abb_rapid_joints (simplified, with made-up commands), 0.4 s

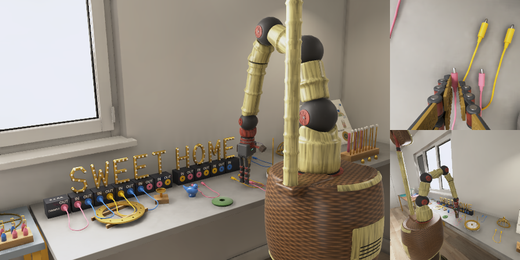R joints 8 18 42 104 6 13 -34, 483 -55 42, 5 1 -100, 36 -93 0, 11. Torso joints 244. Base. Camera -816 1037 671, 82 -52 -22, -54 -84 -3
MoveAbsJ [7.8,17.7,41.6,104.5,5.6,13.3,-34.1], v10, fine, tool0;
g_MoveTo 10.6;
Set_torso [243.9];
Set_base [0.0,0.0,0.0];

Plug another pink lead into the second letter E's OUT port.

MoveAbsJ [8.9,10.7,34.0,105.3,2.7,27.2,-25.4], v300, fine, tool0;
g_MoveTo 0.3;
Set_base [0.1,0.0,0.0];
